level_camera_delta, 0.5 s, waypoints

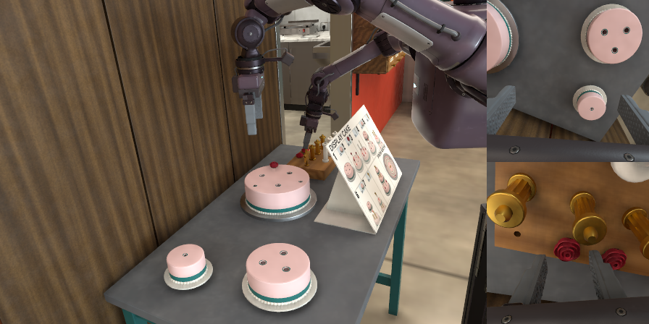R 204 614 1521, -26 97 4, -16 0 -99, 44. L 1 298 911, 0 100 0, -16 0 -99, 110. Base. Camera 696, -4 40 91, 100 10 0

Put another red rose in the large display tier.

R500523500500500500500 L501499499 B500500500
